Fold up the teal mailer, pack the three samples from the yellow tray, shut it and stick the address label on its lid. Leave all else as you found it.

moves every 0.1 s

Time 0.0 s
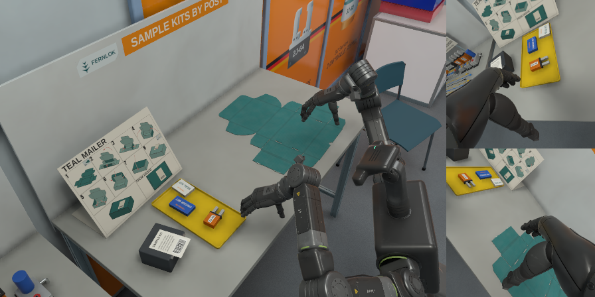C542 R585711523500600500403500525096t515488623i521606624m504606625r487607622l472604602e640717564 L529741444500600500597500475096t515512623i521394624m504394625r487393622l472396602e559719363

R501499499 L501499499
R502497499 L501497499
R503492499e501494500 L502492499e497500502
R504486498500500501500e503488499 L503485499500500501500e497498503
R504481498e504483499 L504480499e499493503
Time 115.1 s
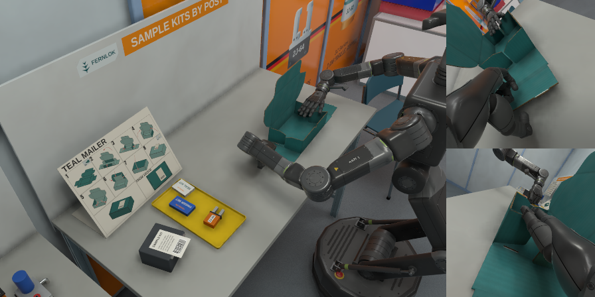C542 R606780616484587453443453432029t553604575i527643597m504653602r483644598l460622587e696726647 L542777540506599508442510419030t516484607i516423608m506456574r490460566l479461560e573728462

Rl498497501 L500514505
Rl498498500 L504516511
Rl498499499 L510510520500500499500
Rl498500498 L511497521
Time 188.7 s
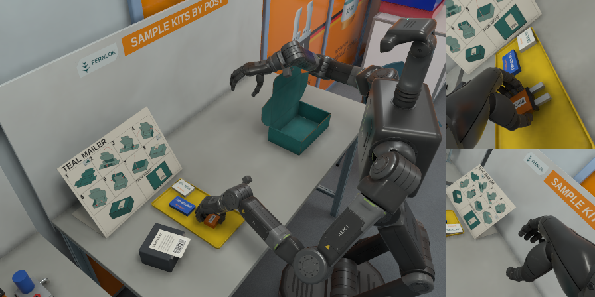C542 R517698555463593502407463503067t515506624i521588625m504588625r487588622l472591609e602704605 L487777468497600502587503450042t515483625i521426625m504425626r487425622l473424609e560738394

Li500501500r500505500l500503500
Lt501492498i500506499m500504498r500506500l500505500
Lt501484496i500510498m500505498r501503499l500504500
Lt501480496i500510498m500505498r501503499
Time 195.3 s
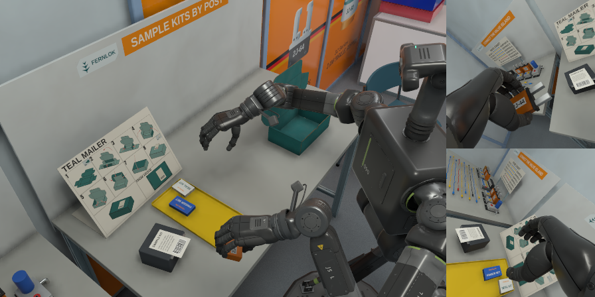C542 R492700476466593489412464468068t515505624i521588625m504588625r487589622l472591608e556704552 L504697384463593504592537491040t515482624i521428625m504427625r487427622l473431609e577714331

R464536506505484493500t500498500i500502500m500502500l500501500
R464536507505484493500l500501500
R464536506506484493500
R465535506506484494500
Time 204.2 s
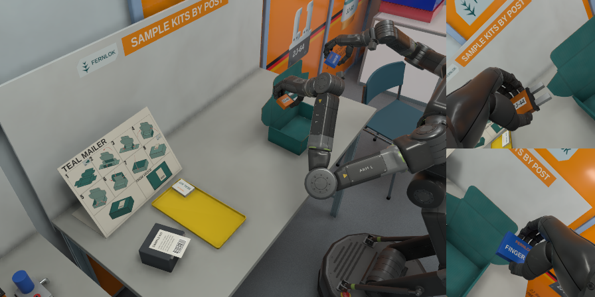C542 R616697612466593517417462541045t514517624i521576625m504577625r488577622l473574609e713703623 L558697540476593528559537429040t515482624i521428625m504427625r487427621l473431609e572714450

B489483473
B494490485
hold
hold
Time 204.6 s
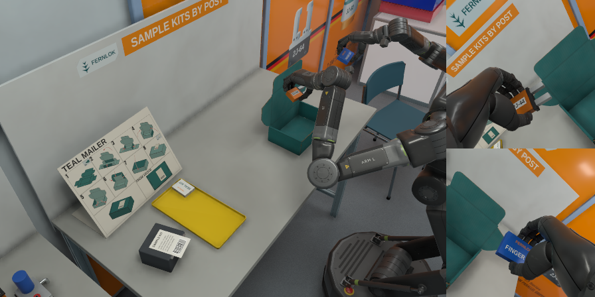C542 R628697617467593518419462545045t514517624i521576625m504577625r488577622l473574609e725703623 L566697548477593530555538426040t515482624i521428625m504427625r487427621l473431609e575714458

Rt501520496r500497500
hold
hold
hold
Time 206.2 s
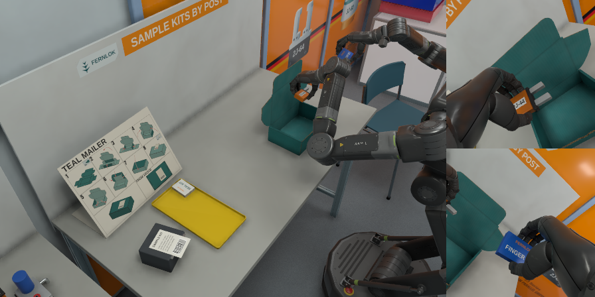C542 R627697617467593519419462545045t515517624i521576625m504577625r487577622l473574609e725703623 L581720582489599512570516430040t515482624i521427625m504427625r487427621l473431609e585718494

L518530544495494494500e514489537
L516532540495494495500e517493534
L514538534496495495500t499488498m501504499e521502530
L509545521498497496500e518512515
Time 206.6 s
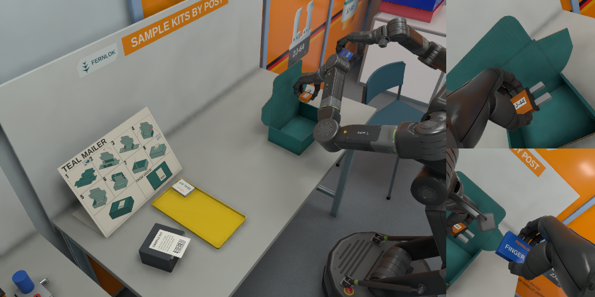C542 R627697617467593518419462545045t515517624i521577625m504577625r487576622l473574609e725703623 L588734599496600503576505435040t515482624i521427625m504427625r487427621l473431609e593716508

L504548508
L500534500500500500500
L499513498
hold
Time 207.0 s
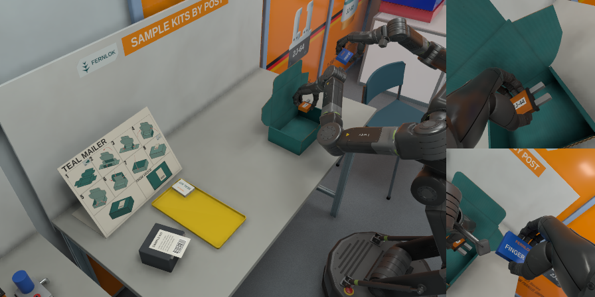C542 R627697617467593518419462545045t515517624i521577625m504577625r487576622l473574609e725703623 L589748601497600502577503436040t514482624i521428625m504427625r487427621l473431609e596721508

hold
L501511498501500500500
L501524498
L501533497
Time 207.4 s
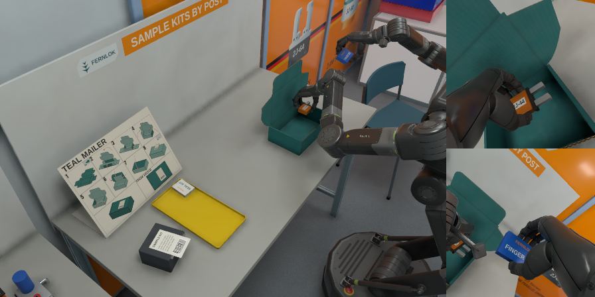C542 R627697617467593518419462545045t515517624i521577625m504577625r487576622l473574609e725703623 L590753601497600502577504436040t514482624i521428625m504427625r487427621l473431609e597724507

L501531498
L501531498
L501530499
Rt500520496r500497499 L500527499t501488498r500501500
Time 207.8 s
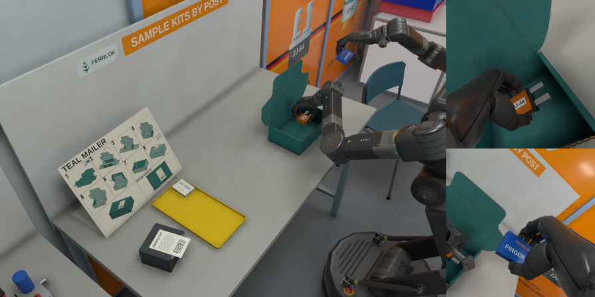C542 R627697617467593518419462545045t515517624i521577625m504577625r487576622l473574609e725703623 L590766601497600502577504436040t514482624i521428625m504427625r487427621l473431609e600729505

L500525498e504506497
L500521498501501500500
L500517498t501491499i499505500m500503500r500501500
L500510499500500500500t500497500i500502500m500501500
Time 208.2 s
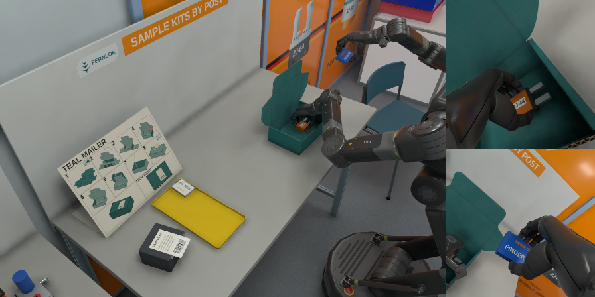C542 R627697617467593518419462545045t515517624i521577625m504577625r487576622l473574609e725703623 L590776601498600503576504435040t515482624i521427625m504427626r487427622l473431609e601732504

Lt500501500i500499500m500499500r500499500l500499500
Lt500501500r500498500l500498500
Lt500502500i500498500m500498500r500497500l500497500
Lt500502500i500497500m500497500r500497500l500497500
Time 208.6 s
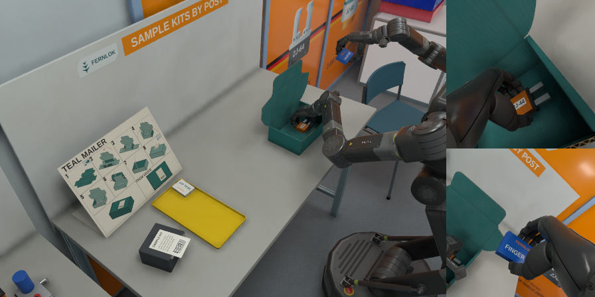C542 R627697617467593518419462545045t515517624i521577625m504577625r487576622l473574609e725703623 L590777601497600503576504435044t515484625i521426625m504426626r487425622l473429609e602732504

Lt500505500i500494500m500493500r500494500l500493500
Lt500506500i500492500m500491500r500491500l500487500
Li500493500
hold
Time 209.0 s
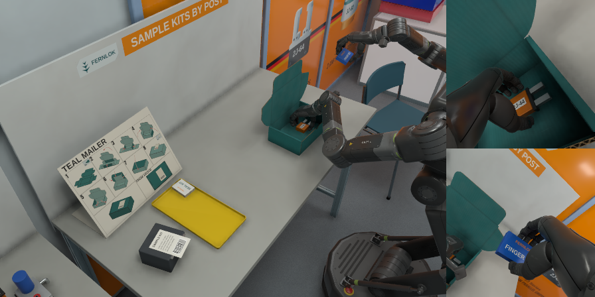C542 R627697617467593518419462545045t515517624i521577625m504577625r487576622l473574609e725703623 L590777601497600503576504435058t515490625i521417625m504417626r487416622l473417609e602732504

Ll500496500
hold
Rt499519496
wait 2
Lt500499500
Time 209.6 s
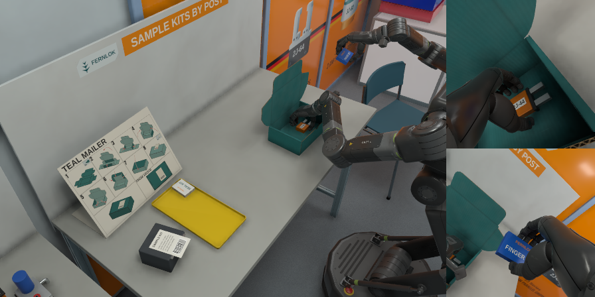C542 R627697617467593518419462545045t514517624i521576625m504577625r487576622l473574609e725703623 L590777601497600503576504435059t515491625i521416625m504416626r487415622l473414609e602732504

hold
hold
L499498498
hold
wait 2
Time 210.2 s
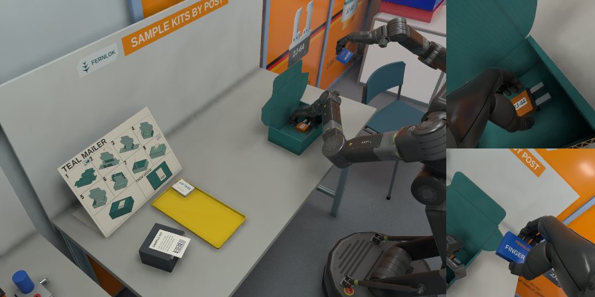C542 R627697617467593518419462545045t514517624i521576625m504577625r487576622l473574609e725703623 L589777601497600503576504435059t515490625i521416625m504416626r487415622l473414609e602732504

L500485499
L500469499t500503500i500497500m500497500r500498500l500497500
L500454499t500505500i500495500m500496500r500496500l500498500
L501448498t500504500i500496500
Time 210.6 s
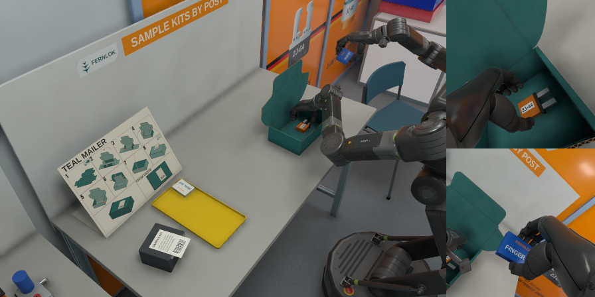C542 R627697617467593518419462545045t514517624i521576625m504577625r487576622l473574609e725703623 L589767601497600503576504436063t515492625i521414625m504414626r487414622l473411609e599729505

Rt501520496 L500444498l500498500e488478508
L500444496e487476507
L497444491501502501500e485478501
L496447485503503503500e484483493
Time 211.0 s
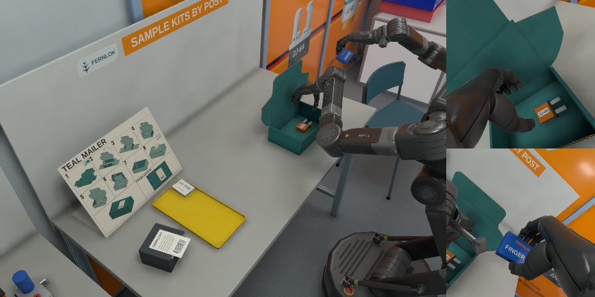C542 R627697617467593518419462545045t514517624i521576625m504577625r487576622l473574609e725703623 L589745600497600503576505435067t515494625i521412625m504412626r487412622l473411609e594721507

L492451475504504504500
L489456468505504505500
L486461461505505505500
L485465457505505505500
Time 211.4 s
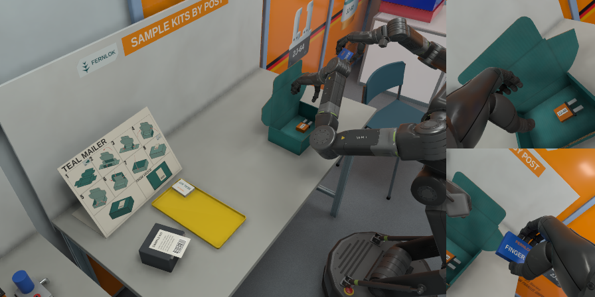C542 R627697617467593518419462545045t514517624i521576625m504577625r487576622l473574609e725703623 L584726588491599511571515431067t515494625i521412625m504412626r487412622l473411609e586717497

L484469455504505505500
L483470455505505505500
L484471455505505505500
L484470454505505505500e486491454
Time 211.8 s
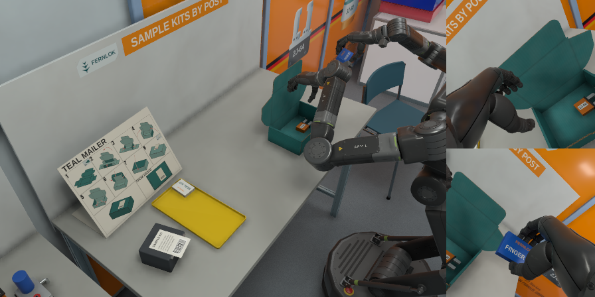C542 R627697617467593518419462545045t514517624i521576625m504577625r487576622l473574609e725703623 L576714571485597520565525428067t515494625i521412625m504412626r487412622l473411609e578716481

L484470455504505505500
L483469455505504505500
L484470455505504505500
L485472457504504504500
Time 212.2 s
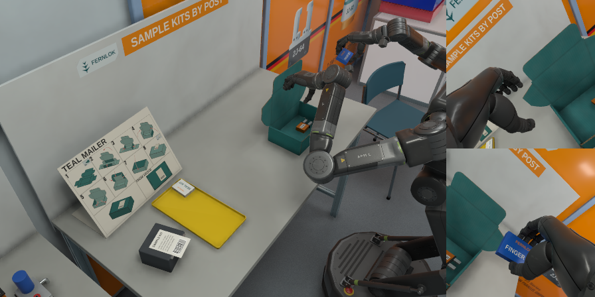C542 R627697617467593518419462545045t514517624i521576625m504577625r487576622l473574609e725703623 L569702554479594528558535426067t515494625i521412625m504412626r487412622l473411609e574712462

L491482472502503503500
hold
hold
hold
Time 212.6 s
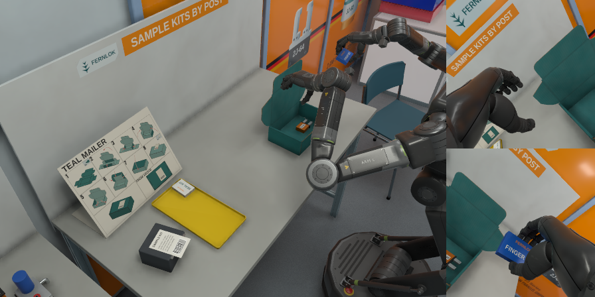C542 R627697617467593519419462545045t514517624i521576625m504577625r487576622l473574609e725703623 L566697547478593530555538425067t515494625i521412625m504412626r487412622l473411609e573710454

hold
hold
hold
hold
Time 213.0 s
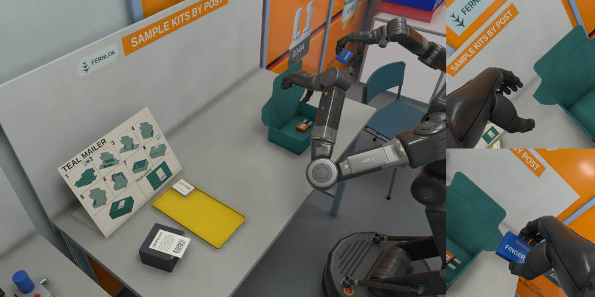C542 R627697617467593518419462545045t514517624i521576625m504577625r487576622l473574609e725703623 L566697547478593530555537425067t515494625i521412625m504412626r487412622l473411609e573710454

L501499500
hold
hold
hold
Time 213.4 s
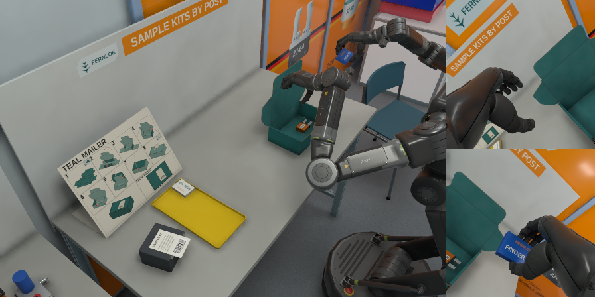C542 R627697617467593518419462545045t514517624i521576625m504577625r487576622l473574609e725703623 L566697548478593530555537425067t515494625i521412625m504412626r487412622l473411609e573710455

R486509488499502498500
R471519477497503495500
R461525470496503494500
R460525470496504494500
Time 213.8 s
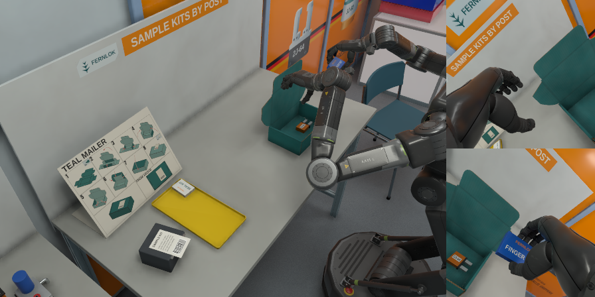C542 R615705609474595515419470550045t514517624i521576625m504577625r487576622l473574609e712706622 L566697548477593530555537425067t515494625i521412625m504412626r487412622l473411609e573710455

R461526471497504494500
R464524472497504494500
R464525471497504494500
R463525471496504494500e458503476
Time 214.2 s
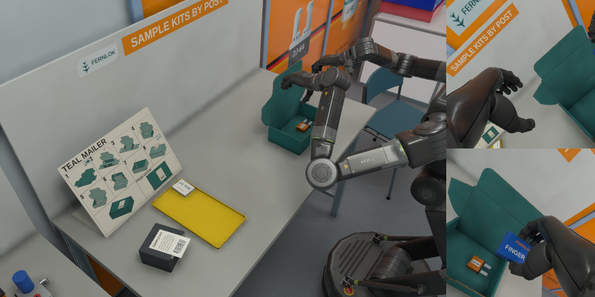C542 R599716598483598511420480556045t514517624i521576625m504577625r487576622l473574609e692709615 L566697547478593530555537425067t515494625i521412625m504412626r487412622l473411609e573710455

R462525472496504494500e459501474
R462524472496504494500e461501472
R463526472497504495500e463503469
R464526473497504495500e466501468
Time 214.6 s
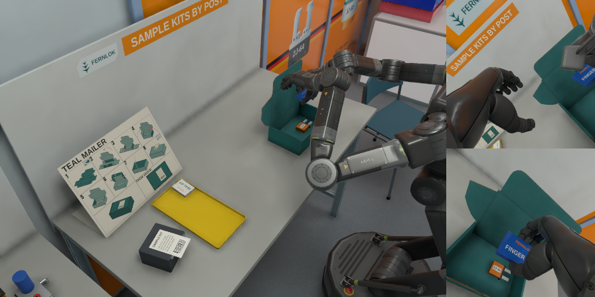C542 R583727588492599506422490561045t514517624i521576625m504577625r487576622l473574609e675709604 L565698547478593530555537425067t515494625i521412625m504412626r487412622l473411609e573710455

R468530476497503495500
R473536480497503496500
R485543489498502498500
R494546495
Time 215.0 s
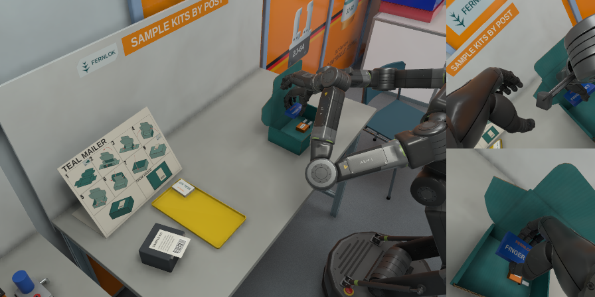C542 R573743581498600503424497564045t514517624i521576625m504577625r487576622l473574609e665712593 L565698547478593530555537425067t515494625i521412625m504412626r487412622l473411609e573710455

R501532500
hold
hold
hold
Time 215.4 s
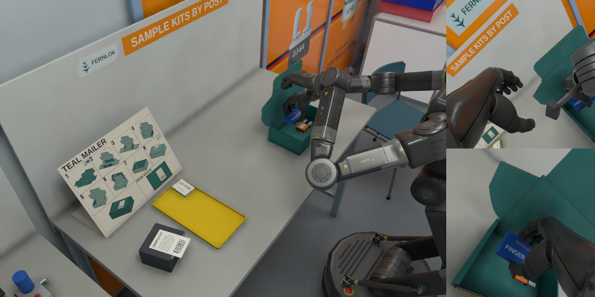C542 R573749581498600503423496564045t514517624i521576625m504577625r487576622l473574609e667716592 L566697547478593530555537425067t515494625i521412625m504412626r487412622l473411609e573710455

hold
R501512501
R502525502
R502532501
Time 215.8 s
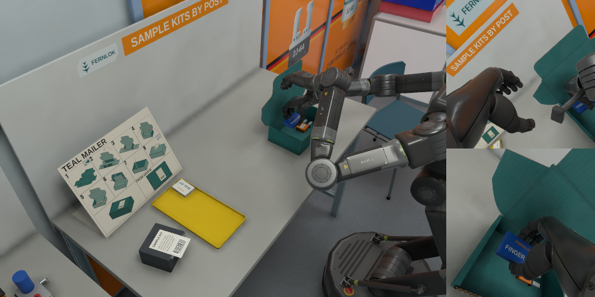C542 R573756581498600502423497564045t514517624i521576625m504577625r487576622l473574609e667719591 L565698547478593530555537425067t515494625i521412625m504412626r487412622l473411609e573710455

R502531500t502520496r500498500e505511497
R502531500
R502530500
R501528500
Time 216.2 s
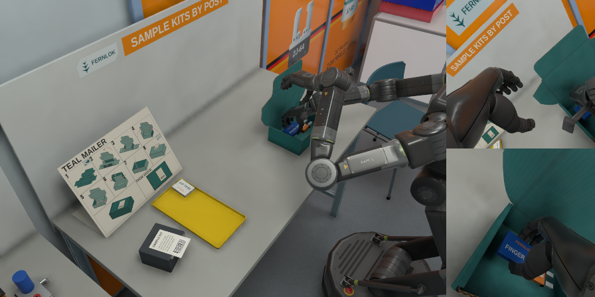C542 R573768581498600502423497564045t515517624i521577625m504577625r487577622l473574609e669723589 L565697547478593530555537425067t515494625i521412625m504412626r487412622l473411609e573710455

R501526500
R501521500
R502517500t501515498i500491499m500496500
R502509500t500505500i500497500m500499500r500499500
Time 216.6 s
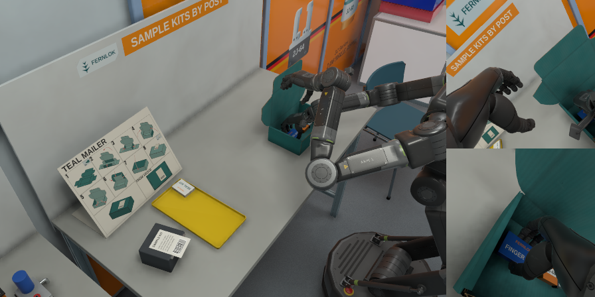C542 R573777581498600503423497564045t515517624i521577625m504577625r487577622l473574609e670727587 L565697547478593530555537425067t515494625i521412625m504412626r487412622l473411609e573710455

Rt500499500i500501500m500501500r500501500l500501500
Rt500499500i500501500r500502500l500502500
Rt500499500i500502500m500502500r500503500l500503500
Rt500498500i500502500m500503500r500503500l500503500
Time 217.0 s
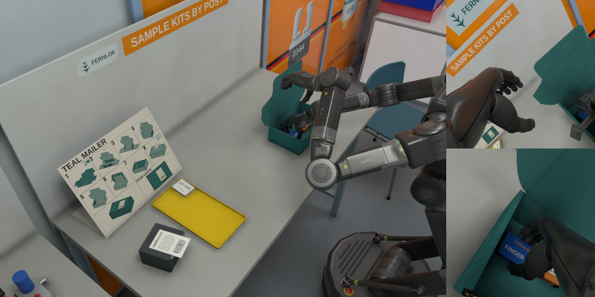C542 R573778581497600503423496564050t515514624i521579625m504579625r487579622l473576609e670728586 L566697547478593530555537425067t515494625i521412625m504412626r487412622l473411609e573710455

Rt500494500i500506500m500506500r500507500l500507500
R501499501t500493500i500507500m500507500r500508500l500510501
hold
R501499500l501503500
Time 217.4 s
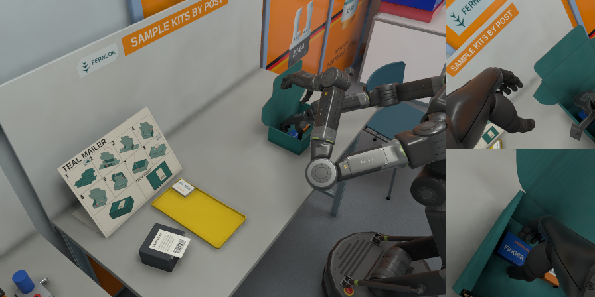C542 R573778581497600503423496564063t515507624i521586625m504586625r487587622l473586610e670728586 L565697547478593530555537425067t515494625i521412625m504412626r487412622l473411609e573710455

Rl500503499
hold
Rr501500500
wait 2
R501484500
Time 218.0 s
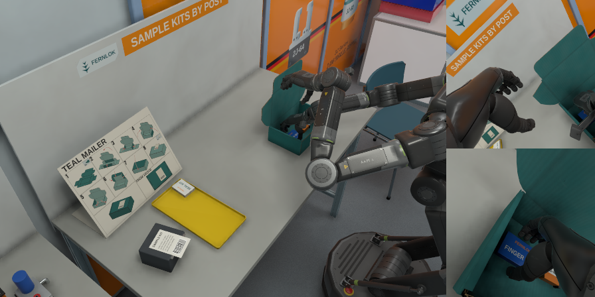C542 R573778581497600503423496564064t515507624i521586625m504586625r488587622l473589609e670728586 L566697547478593530555537425067t515494625i521412625m504412626r487412622l473411609e573710455

R501468500t500499500i500502500m500502500r500502500l500501500
R501452501e495481512
R502446501l500501500e494477513
R502441501t500499500e492475511
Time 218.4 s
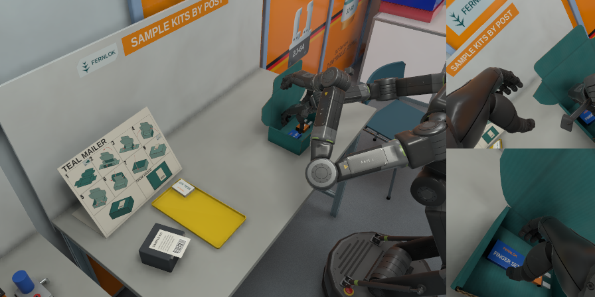C542 R573761581497600503424496564066t515506624i521588625m504588625r488589622l473590609e669721590 L566697547478593530555537425067t515494625i521412625m504412626r487412622l473411609e573710455

R504441502e494476510
R510442506501499502500e499478514
R517445511502498504500e507482520
R526451517503497505500
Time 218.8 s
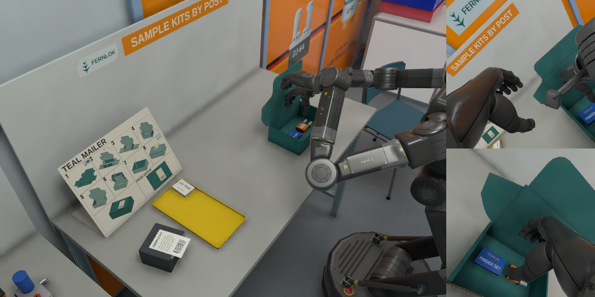C542 R576738583494600504423493563067t515506624i521588625m504588625r488589622l473590609e669713597 L565697547478593530555537425067t515494625i521412625m504412626r487412622l473411609e573710455

R533457523503496505500
R538462527503496506500
R541468528503496506500
R543470529504496506500
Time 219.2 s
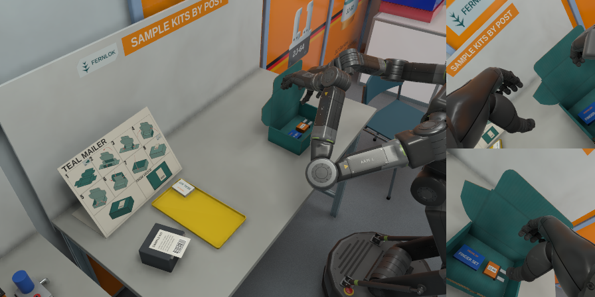C542 R591722593485599509421483558067t515506624i521588625m504588625r488589622l473590609e682710608 L566697547478593530555537425067t515494625i521412625m504412626r487412622l473411609e573710455

R543471529504496505500e543492529
R543471530504497505500e545490527
R543471530503497506500
R543471530503496506500
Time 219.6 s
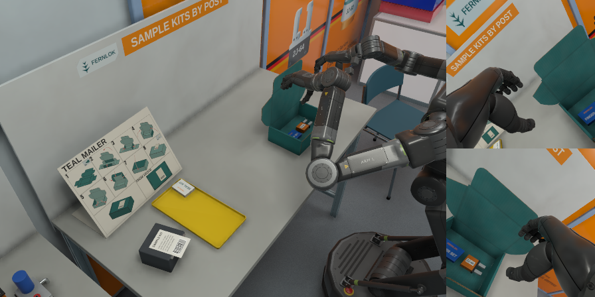C542 R608711604477596514420473553067t515506624i521588625m504588625r488589622l473590609e701707618 L566697547478593530555537425067t515494625i521412625m504412626r487412622l473411609e573710454

R543470530503496506500
R543471530504496506500
R540473527504497506500
R527482517
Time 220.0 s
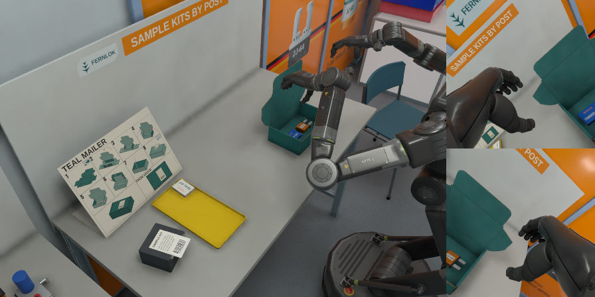C542 R625699616468593518420463547067t515506624i521588625m504588625r488589622l473590609e723704623 L566697548478593530555537425067t515494625i521412625m504412626r487412622l473411609e573710454

R510492506500499501500
R500498500
hold
hold
